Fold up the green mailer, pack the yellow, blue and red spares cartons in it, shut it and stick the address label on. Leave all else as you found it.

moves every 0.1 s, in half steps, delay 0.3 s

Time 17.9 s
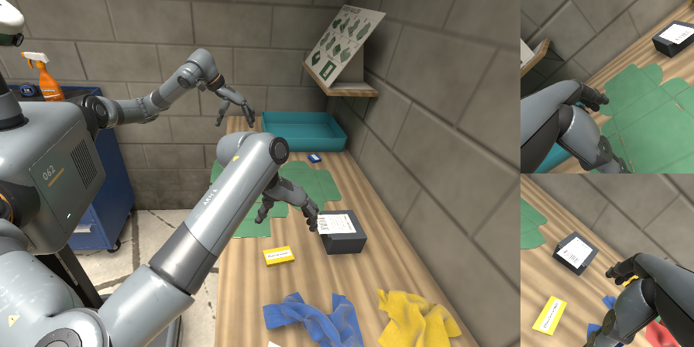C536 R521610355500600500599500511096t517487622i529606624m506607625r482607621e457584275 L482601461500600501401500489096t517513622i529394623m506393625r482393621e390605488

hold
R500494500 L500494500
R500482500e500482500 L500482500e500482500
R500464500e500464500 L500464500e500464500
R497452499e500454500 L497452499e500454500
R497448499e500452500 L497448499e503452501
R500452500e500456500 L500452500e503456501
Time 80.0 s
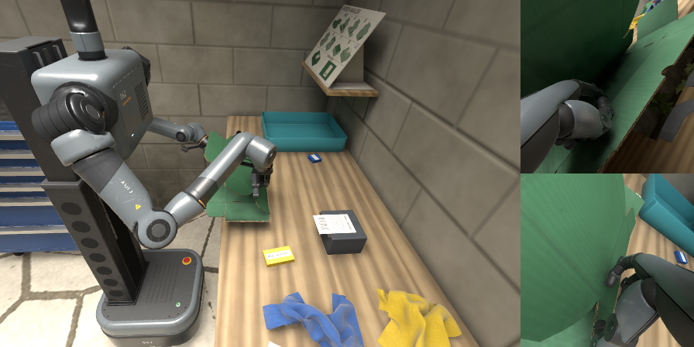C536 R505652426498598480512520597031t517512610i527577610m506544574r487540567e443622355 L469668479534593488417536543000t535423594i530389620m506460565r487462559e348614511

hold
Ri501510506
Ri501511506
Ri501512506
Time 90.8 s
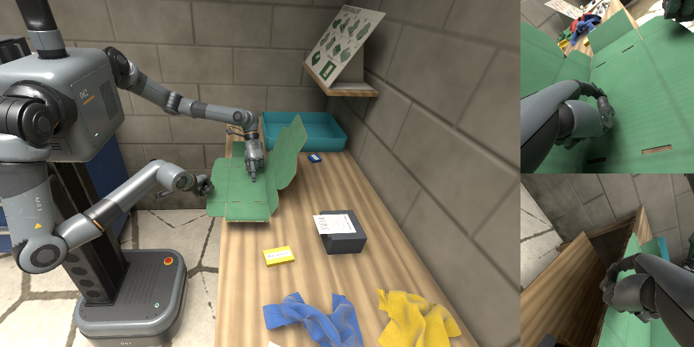C536 R459666429547588501497500600000t535578594i530610621m506540565r487538559e379630342 L499663474501600496465504594000t536423594i530388619m506460565r487462559e408611524

L499522498
R504502500
Li499505502
hold
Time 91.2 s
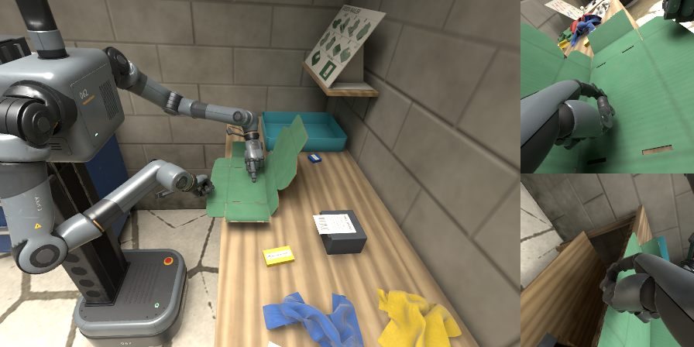C536 R459666429547588501497500600000t535578594i530610621m506540565r487538559e380630342 L499663473502600496465505594000t536423594i530388620m506460565r487462559e408611524

R504502500
R511502500 Li499506502
R520500500
R518494501
R513486499 Li499506503
R511482500e502502505 Li499507503
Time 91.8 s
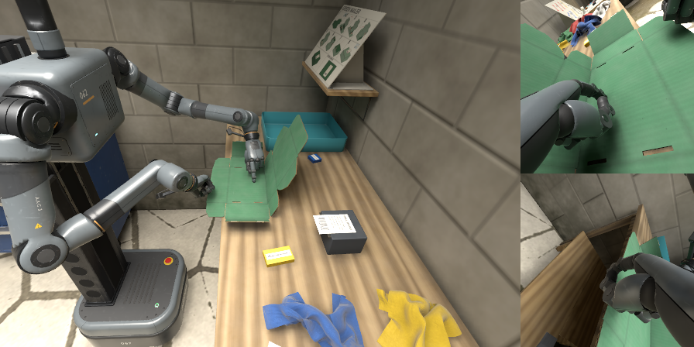C536 R460666429547588501497500600000t535578594i530610621m506540565r487538559e380630342 L499663473502600495465505594000t536423594i530389620m506460565r487462559e408611524

R511480500i500499500e501502508
R511478500
R513478501
R518470501
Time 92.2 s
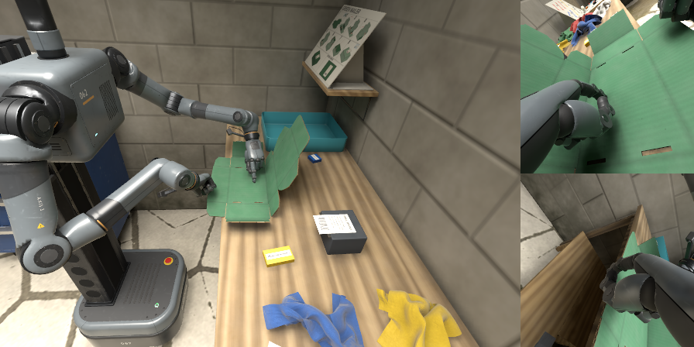C536 R461664429547588501496501600000t535578594i530610621m506540565r487538559e382630342 L499663473502600496465505593000t536423594i530389620m506460565r487462559e408611524

R522458501502504504500
R531454501501508513500 Li499508503
R537456504502512523500
R543462503501514528500i500501500
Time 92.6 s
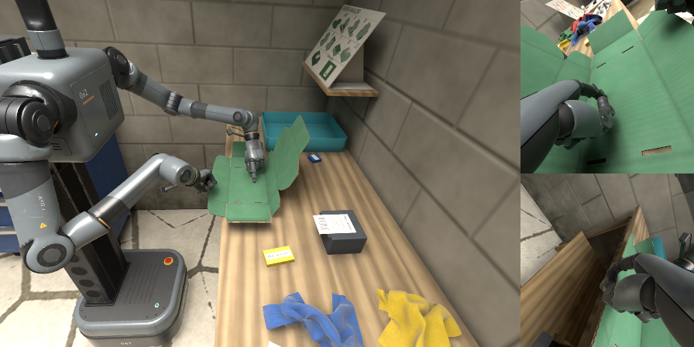C536 R462659429547588501496501600000t535578594i529609621m506540565r487538559e384630343 L499663473502600496465505593000t536423594i530389620m506460565r487462559e408611523

R549468502502514530500
R553478501504514529500
R557486501504514529500
R560496502503512527500
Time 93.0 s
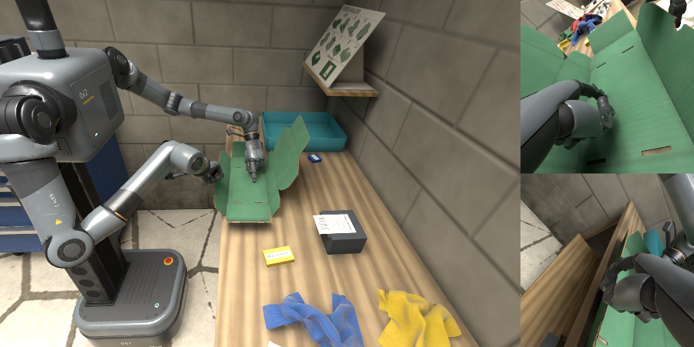C536 R468650429534594498502501600000t535578594i529609621m506540565r487538559e395630347 L499663473502600496465505593000t536423594i530389620m506460565r487462559e408611523

R558504503504512524500i500501499
R554514503504510520500e537490530 Li499509503
R551522502502508514500e529492526
R542524501502506510500
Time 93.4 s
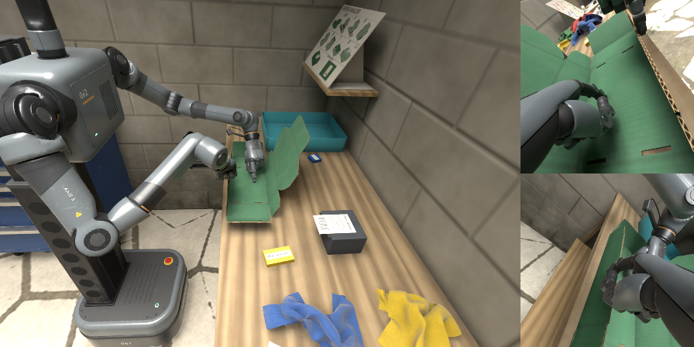C536 R478647430513599498510501599000t535578594i529610621m506540565r487538559e409627354 L499663473502600496465505593000t536423594i530388620m506460565r487462559e408611524

R532524499501506506500 Li499510502
R524524500
R522524499i500499501 Li499510503
R520522500 Li499509503
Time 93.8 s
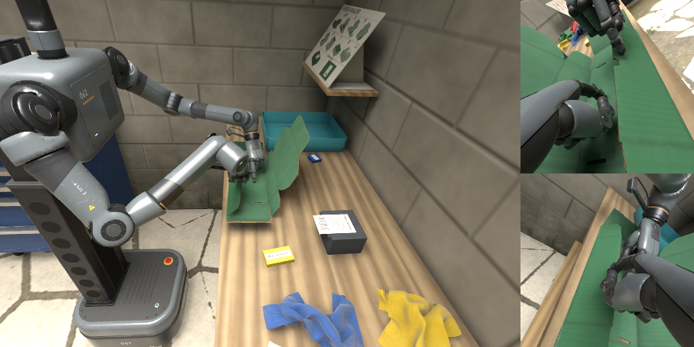C536 R487651430501600500514500599000t535578594i530610620m506540565r487538559e416625359 L499663473502600495465505593000t536423594i530389620m506460565r487462559e408611524

R518520501 L497524503
Li499510503
hold
Li499510504
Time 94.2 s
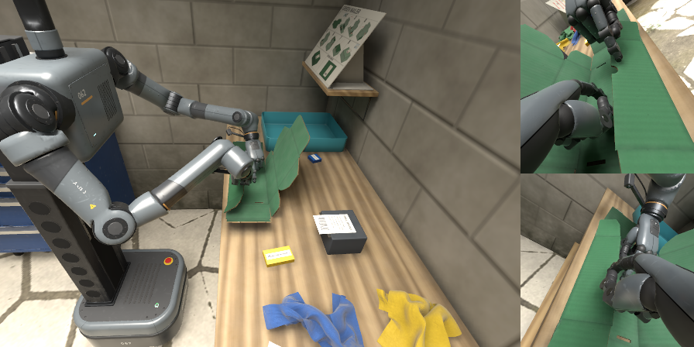C536 R489653430500600502513498599000t535578594i530611620m506540565r487538559e417624360 L499663473502600496464504593000t536423594i530389620m506460565r487462559e408611523

hold
Li499511504
hold
hold
hold
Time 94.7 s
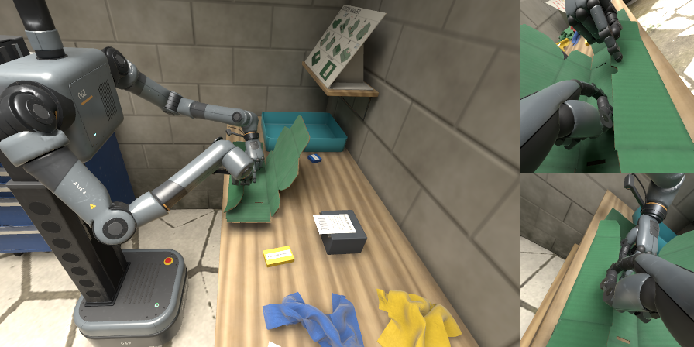C536 R489653430500600503513497599000t535578594i530610621m506540565r487538559e417624360 L499663473502600496464504593000t536423594i530389620m506460565r487462559e408611523

Li499512504
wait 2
R506506499
R497496499 Li499512504
R484486494
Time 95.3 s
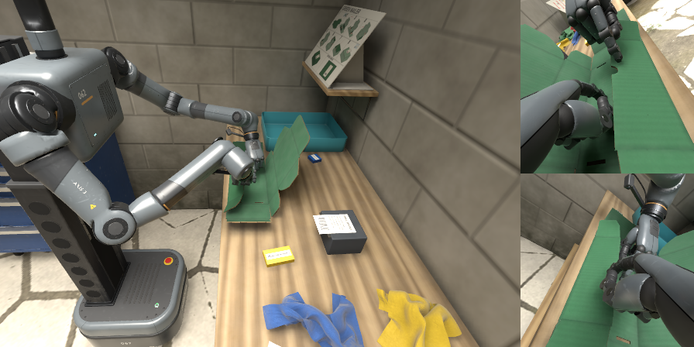C536 R489653430500600503513497599000t535578594i530610621m506540565r487538559e417625360 L499663473502600496464504593000t536423594i530389620m506460565r487462559e408611523

R472478486
R461480480 Li499513504
R456484476 L496522502
R455492476i500498501
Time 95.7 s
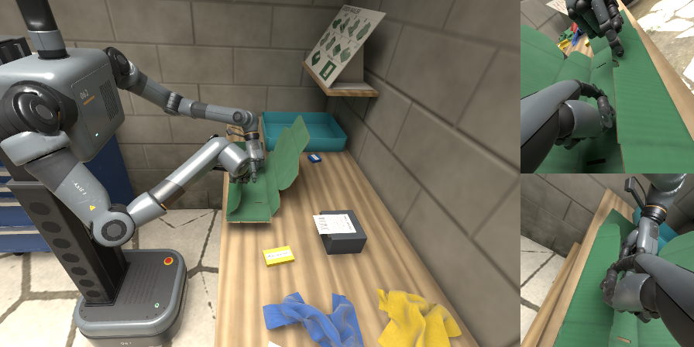C536 R486650430500600501515499599000t535578594i530611620m506540565r487538559e416625359 L499663473502600495465505593000t536423594i530389620m506460565r487462559e408611524

R453496477498502501500 Li499513504
R460484474500508500500 L495524504
R475470467501518502500
R497466458501528506500i500501499 L495524504i499513504
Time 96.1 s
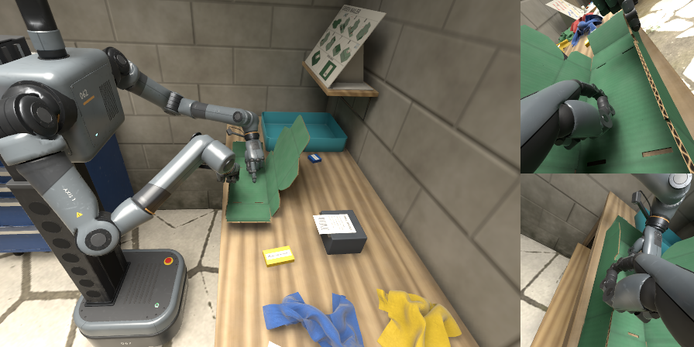C536 R476647425500600500516500599000t535578594i529610621m506540565r487538559e409628354 L499663473502600495465505593000t536423594i530390621m506460565r487462559e408611524

R518468453503532507500e488504499
R539478450507534510500e497502503
R550490450507534512500e506498504
R554496450506534513500
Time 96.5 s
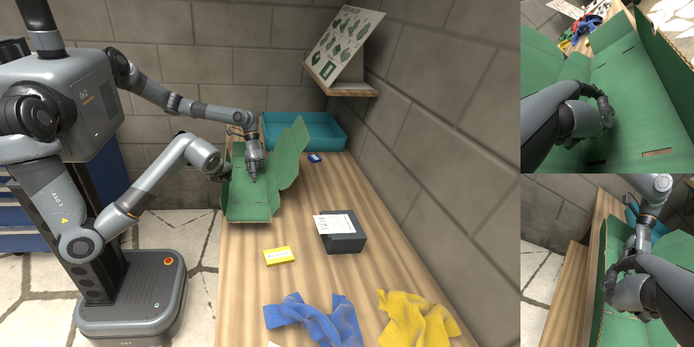C536 R472640417499600501532499595000t535578594i529609621m506540565r487538559e401629349 L499663473502600495465505593000t536423594i530390621m506460565r487462559e408611523

R553498448506534513500
R552498449507534512500 Li499513503
R552496449507536510500
R552496449507536510500
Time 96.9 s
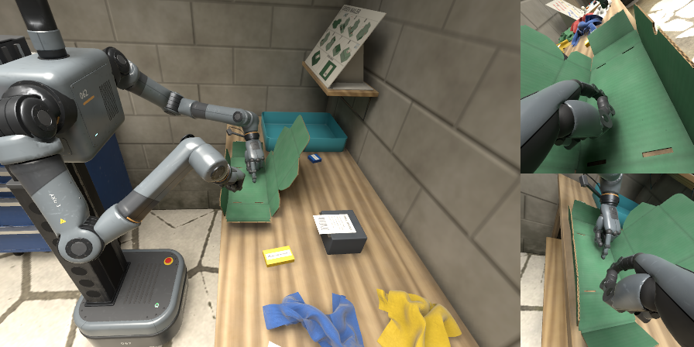C536 R482637405491599508556499583000t535578594i530610620m506540565r487538559e402629350 L499663473502600495465505593000t536423594i530390621m506460565r487462559e408611524

R549496452507532510500
R531498471505518507500 Li499514504
R511500491501506502500
hold
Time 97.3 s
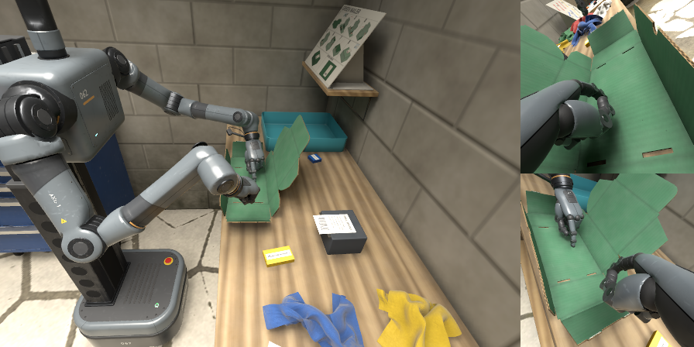C536 R492636394486598517576500565000t535578594i530610620m506540565r487538559e404628350 L499663472502600495465505593000t536423594i530390620m506460565r487462559e408611523

hold
hold
hold
R503504503
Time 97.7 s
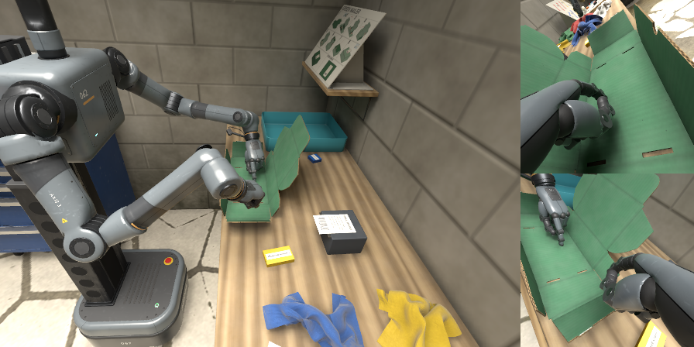C536 R494635392485597519579500561000t535578594i530610620m506540565r487538559e406628350 L499663472502600495465505593000t536423594i530390620m506460565r487462559e408611523

Li499514505
Li499515505
Li499514505
hold
Li499513504
R520506506503506501500 Li499514504
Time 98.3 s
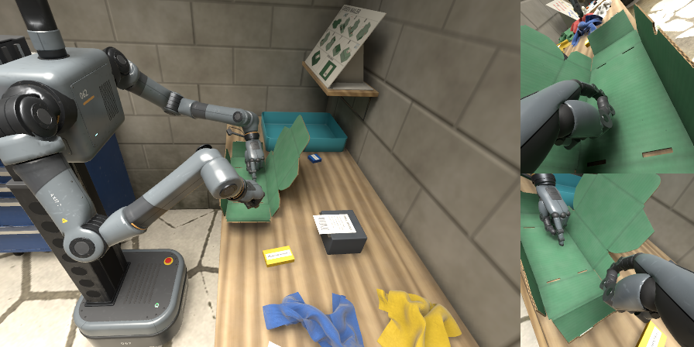C536 R494635392485597519579500561000t535578594i530610620m506540565r487538559e406628350 L499663473502600495465505593000t536423594i529390621m506460565r487462559e408611524

R550514515503518503500
R571520523506526504500 Li499514503
R579522526506528504500
R569534527505526502500 Li499512503
R552552527503518501500
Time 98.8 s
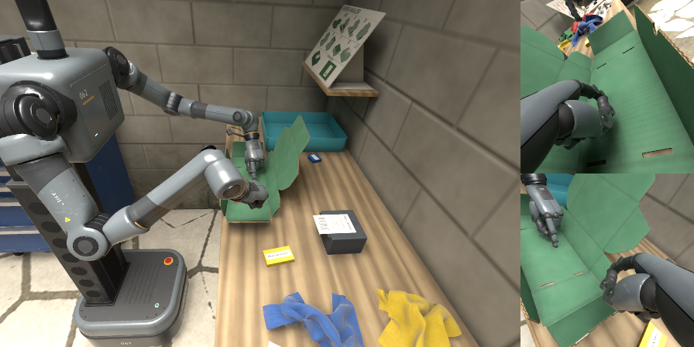C536 R499637393485597521583500556000t535578594i530610620m506540565r487538559e408627352 L499663472502600495464505593000t536423594i529391621m506460565r487462559e408611523

R533568531503510501500
R517578529
R508564523
R505532511
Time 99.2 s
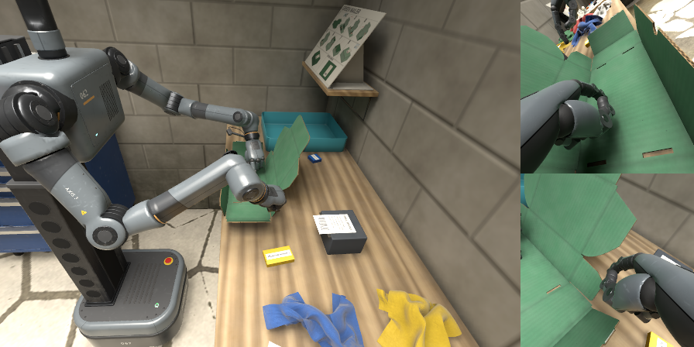C536 R513644399487595528591501541000t535578594i530610620m506540565r487538559e415625358 L499663472502600495465505593000t536423594i530390621m506460565r487462559e408611524

hold
hold
R484496498
R464488498
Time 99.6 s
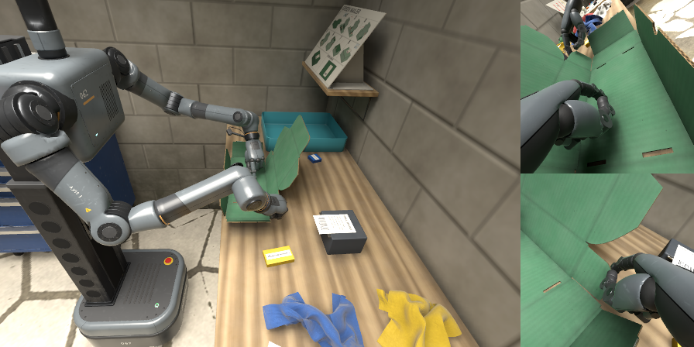C536 R515656404487595529592501539000t535578594i530610620m506540565r487538559e414626361 L499663472502600495465505593000t536423594i530390621m506460565r487462559e408611524

R457486497497500499500e461518500
R457490497496500500500
R454496501493500499500
R454502505489500496500i500499501
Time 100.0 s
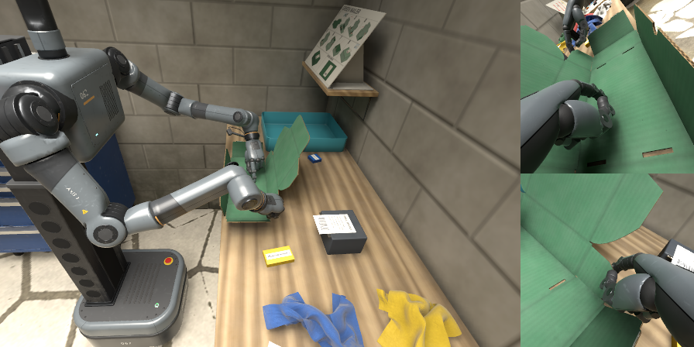C536 R511654403488595529592500539000t535578594i530610620m506540565r487538559e411628360 L499663472502600495465505593000t536423594i530390621m506460565r487462559e408611524

R456506513484496494500
R460508522479492492500
R467508534478490490500
R475510542479490492500
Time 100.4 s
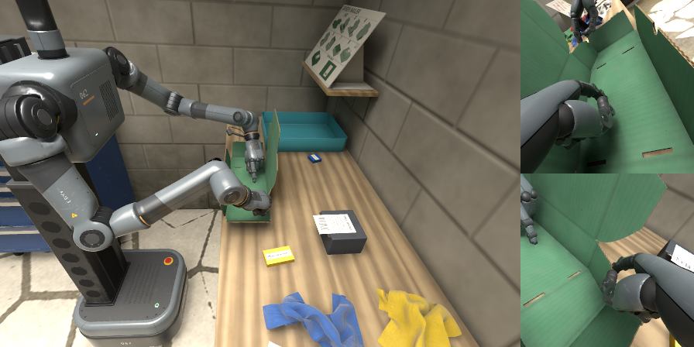C536 R501653403491597523592500538000t535578594i530611620m506540565r487538559e401632360 L499663472502600495465505593000t536423594i530390621m506460565r487462559e408611523

R485512546482492493500e505498496
R493514549487494495500e517494488
R500514548492496497500e518496501
R506516548e517498514
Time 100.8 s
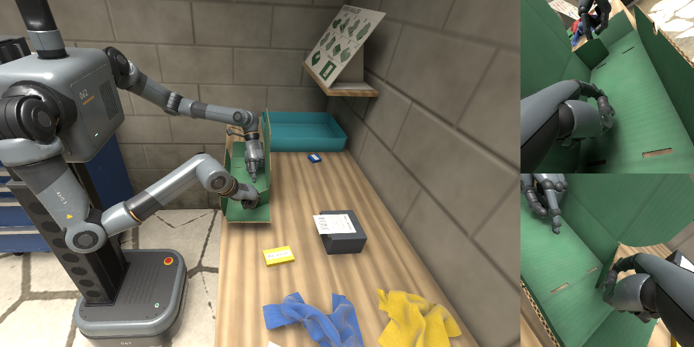C536 R493654409497600507590500544000t535578594i530610621m506540565r487538559e396633360 L499663472502600495465505593000t536423594i530390621m506460565r487462559e408611523

R516516546e526494510
R521514543e537488504
R530512537i500501499e539488509
R535510530
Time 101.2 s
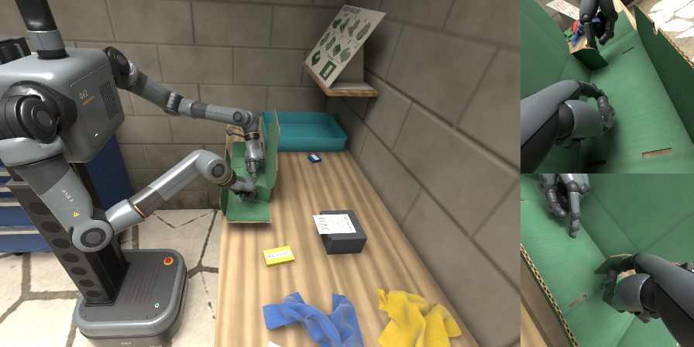C536 R492657419500600500589500546000t535578594i529609621m506540565r487538559e400632361 L499663472502600495465505593000t536423594i530390621m506460565r487462559e408611524

R523506518500500500500
R510502507i500502499
hold
R500500496500498500500
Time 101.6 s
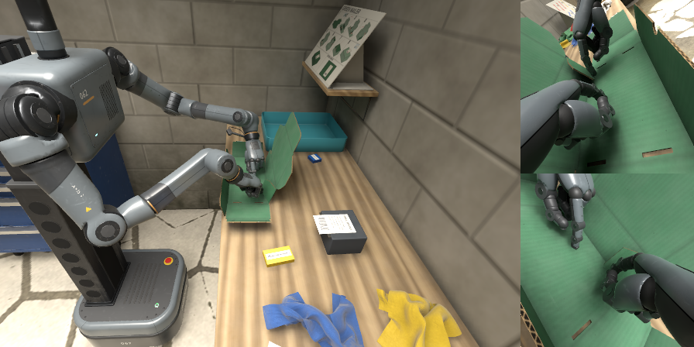C536 R498659427499600500589500546000t535578594i529609621m506540565r487538559e408630363 L499663472502600495465505593000t536423594i530390621m506460565r487462559e408611524

R483496471500494500500
R467488445500488500500
R477478427500478500500
R495472424498470501500
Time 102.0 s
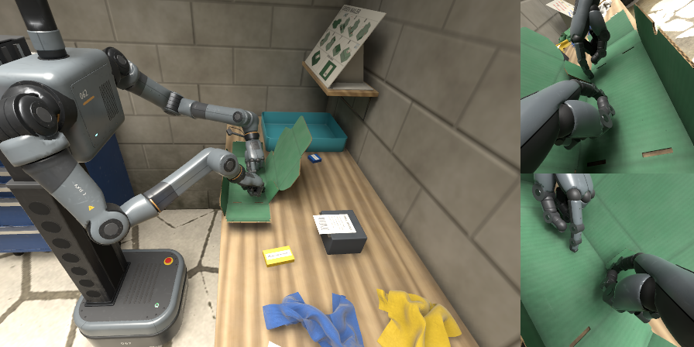C536 R498659428500600500588500547000t535578594i529610620m506540565r487538559e408630363 L499663473502600495465505593000t536423594i530390621m506460565r487462559e408611524

R497466434499466503500
R488462444501464502500
R479458452501464502500 Li499513504
R471458460499464503500
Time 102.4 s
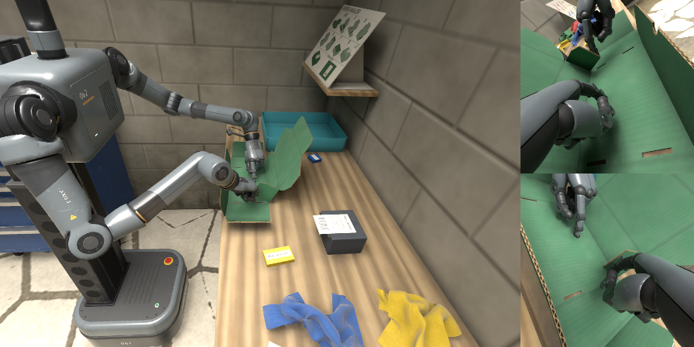C536 R493654414501600500580500560000t535578594i530610620m506540565r487538559e403629351 L499663472502600495464505593000t536423594i530390621m506460565r487462559e408611524

R467460464498462501500
R463466466500462500500i500500501
R455478467501462502500
R446490471499464503500
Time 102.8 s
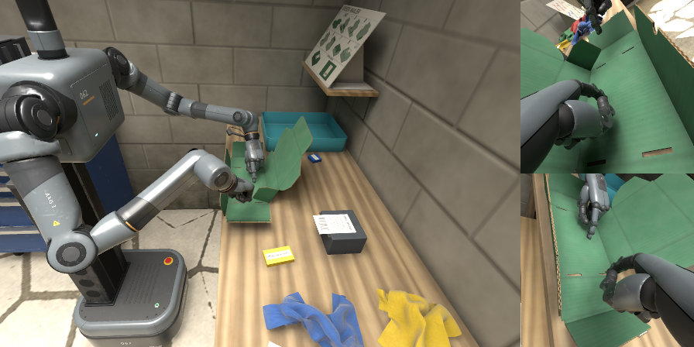C536 R488645403500600500561500579000t535578594i530610620m506540565r487538559e403624339 L499663473502600495465505593000t536423594i530390621m506460565r487462559e408611524

R441508476499464503500i500499500
R445526480499464503500
R471560489499468503500
R497584499501476502500
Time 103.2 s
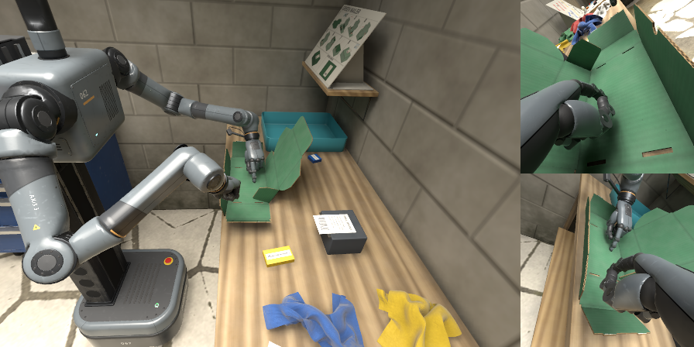C536 R478640396501600500537500593000t535578594i530611621m506540565r487538559e399620330 L499663473502600495465505593000t536423594i530390621m506460565r487462559e408611524

R507560501501488502500e499508512
R505520502
hold
hold
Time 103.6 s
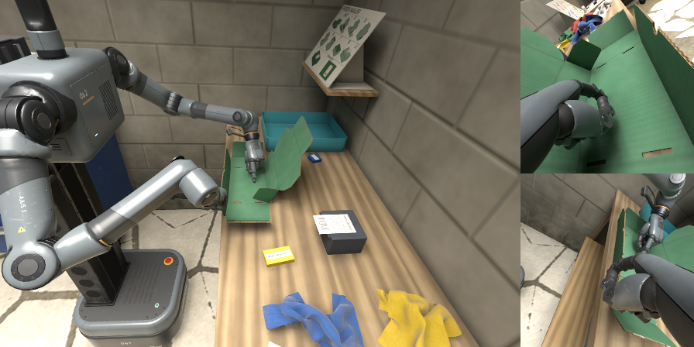C536 R470651393500600500514500599000t535578594i529610621m506540565r487538559e394620328 L499663473502600495464505593000t536423594i530390621m506460565r487462559e408611524

hold
hold
R524496500
R547490501
R555494506
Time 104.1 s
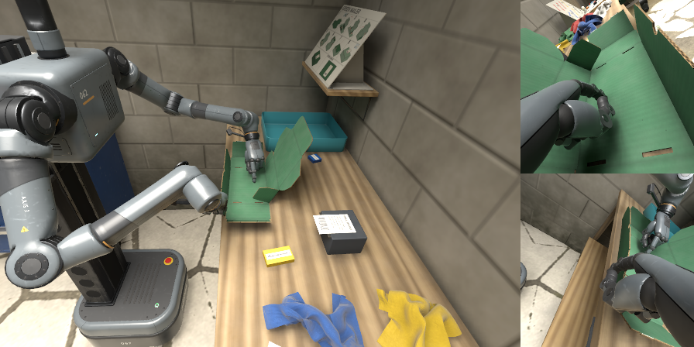C536 R470653394500600500513500599000t535578594i529610621m506540565r487538559e394621329 L499663473502600495465505593000t536423594i530390621m506460565r487462559e408611524

R554500509
R552504514
R549508522500504500500
R542510532500508500500
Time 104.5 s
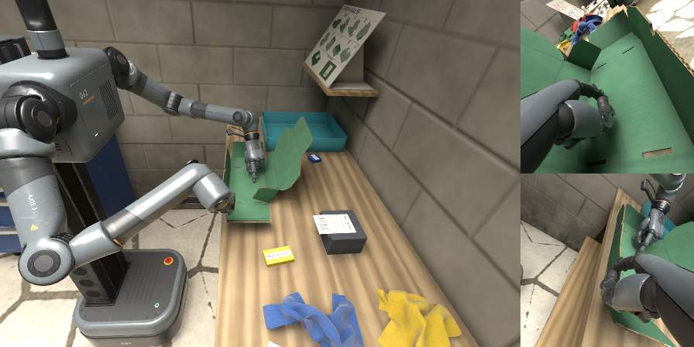C536 R478652394500600500513500599000t535578594i529610621m506540565r487538559e401620331 L499663473502600495465505593000t536423594i530390621m506460565r487462559e408611524

R533512540500510500500
R520514546500510500500i500501499
R509514551499508498500i500502499
R503514551
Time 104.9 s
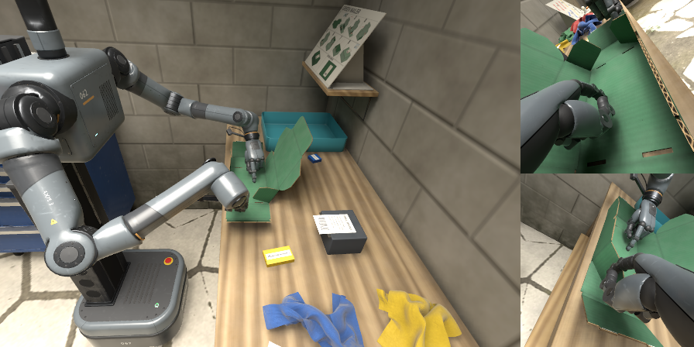C536 R488653399500600500515500599000t535578594i529609621m506540565r487538559e410619336 L499663473502600495465505593000t536423594i530390621m506460565r487462559e408611524

R498516551500502500500
R489518549 Li499514504
R480516544i500502500
R469512538
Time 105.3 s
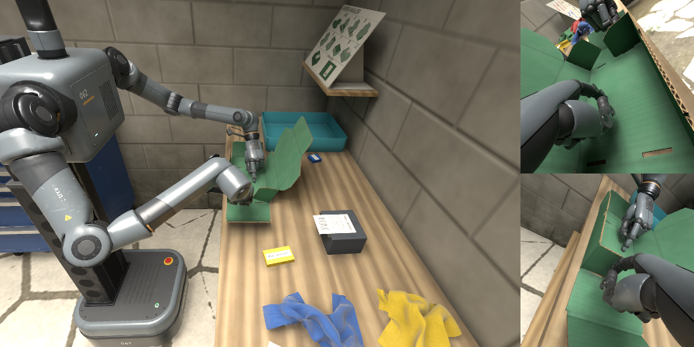C536 R490656409500600500521500598000t535578594i529609621m506540565r487538559e413621341 L499663473502600495465505593000t536423594i530390621m506460565r487462559e408611524

R464510531
R477506517i500502499
Ri500501499
R503502501
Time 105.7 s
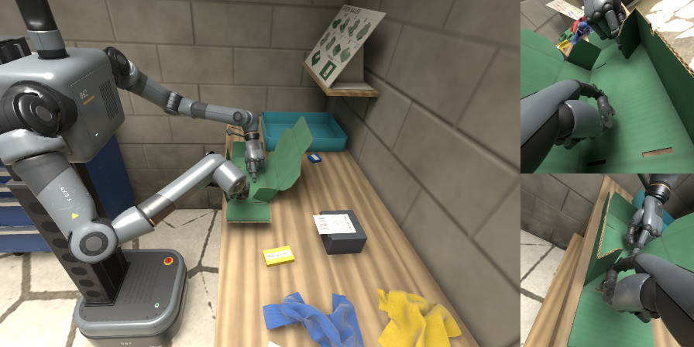C536 R486659418500600500521500598000t535578594i530611621m506540565r487538559e412623345 L499663473502600495465505593000t536423594i530390621m506460565r487462559e408611524

R507502497
R529496476i500499500e509496500
R550488454i500499500
R543474439
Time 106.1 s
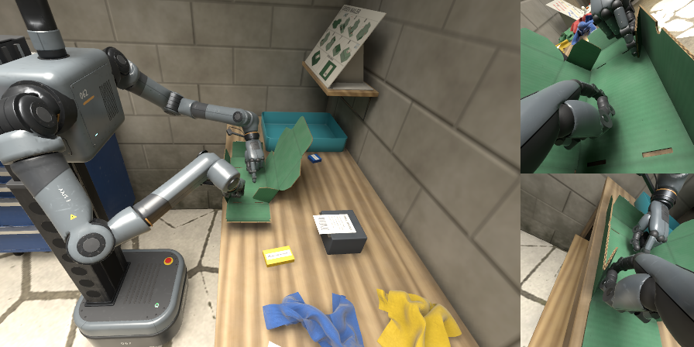C536 R482659421500600500521500598000t535578594i530611620m506540565r487538559e410624345 L499663472502600495465505593000t536423594i530390621m506460565r487462559e408611524

R527462431
R519452428500498500500i500500501
R522446427500494500500
R527446422498492501500
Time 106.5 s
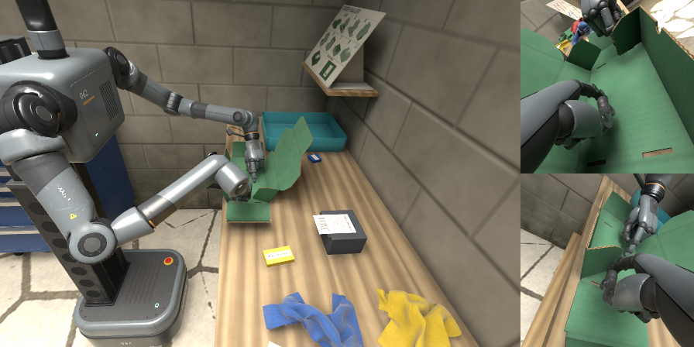C536 R489657414500600500521500598000t535578594i530610620m506540565r487538559e413622343 L499663472502600495465505593000t536423594i530390621m506460565r487462559e408611524

R527456418499494503500i500499500
R522482411
R517510405
R514524402
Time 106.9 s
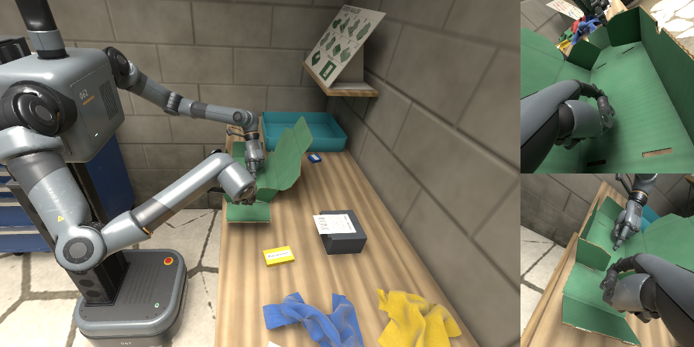C536 R494644395501600500517500598000t535578594i530611621m506540565r487538559e415616335 L499663472502600495465505593000t536423594i530390621m506460565r487462559e408611523

R512526409
R509518446
R505508482
hold
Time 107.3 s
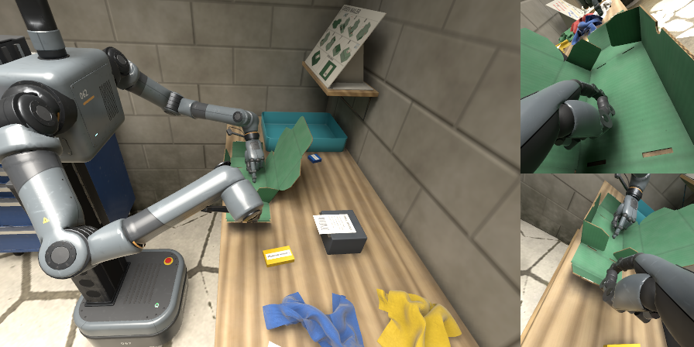C536 R497644375500600500516500599000t535578594i529610621m506540565r487538559e413612329 L499663472502600495465505593000t536423594i530390621m506460565r487462559e408611524

Li499513504
R503508501500498500500
R502540499506498499500
R503572501511500500500
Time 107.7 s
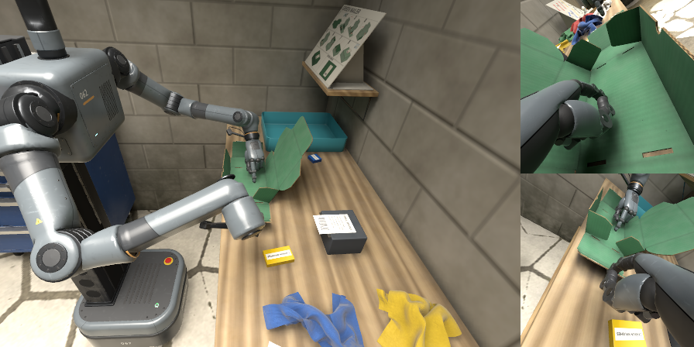C536 R498645367500600500516500599000t535578594i529610621m506540565r487538559e412611327 L499663472502600495465505593000t536423594i530390621m506460565r487462559e408611524

R504566514513500499500
R502540530510500498500
R499524538510500498500
R500518539510500498500 Li499513503
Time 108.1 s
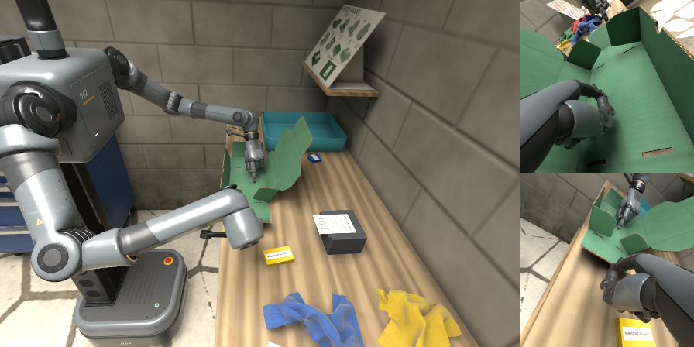C536 R497653368500600504516496599000t535578594i530610621m506540565r487538559e411613328 L499663473502600495465505593000t536423594i530390621m506460565r487462559e408611524

R501522537512500497500
R501528532514500498500
R501530532519500498500
R501528532521500497500
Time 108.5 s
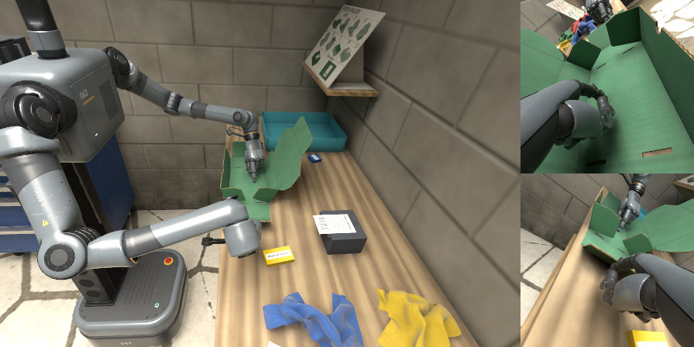C536 R497660375502599512516488598000t535578594i529610621m506540565r487538559e410617332 L499663473502600495465505593000t536423594i530390621m506460565r487462559e408611524

R499520533521500497500
R500510530518500496500
R502498523510500498500
R502486519i500502499 Li499513504
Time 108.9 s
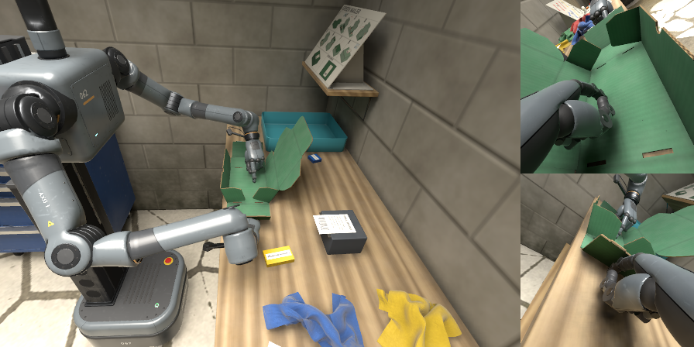C536 R497666383504597526515474595000t535578594i529610621m506540565r487538559e408620336 L499663472502600495465505593000t536423594i530390620m506460565r487462559e408611523

R502482519 Li499513504
R502482523i501506498 Li499513504
R501476532i501507498
R501468541i501508498 Li499512504
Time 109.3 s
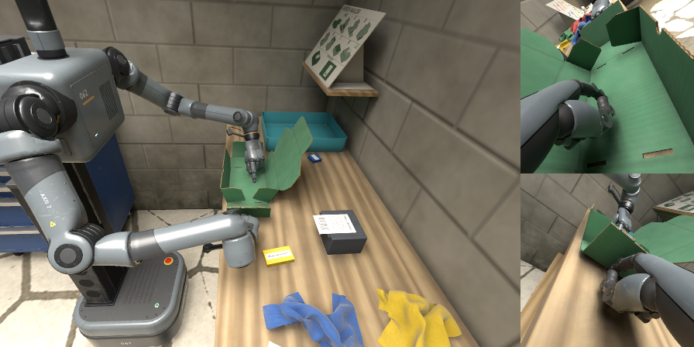C536 R497665387505594534515466593000t535578594i529605622m506540565r487538559e407622339 L499663472502600495465505593000t536423594i529391620m506460565r487462559e408611523

R501466546496500500500i501508497 L494526507
R502466543492500501500i501507497 Li499511504
R501468541488500503500i501507497 L495524504
R501470541486500502500i501506497 Li499511503
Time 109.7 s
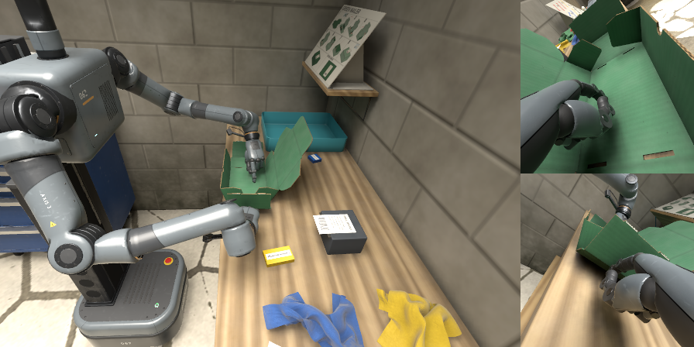C536 R496659393505594534515465593000t535578594i529607622m506540565r487538559e407622339 L499663472502600495465505593000t536423594i529391621m506460565r487462559e408611524

R500476544486500502500 Li499512503
R501480546486500502500i500503498
R500490530
Ri500503499
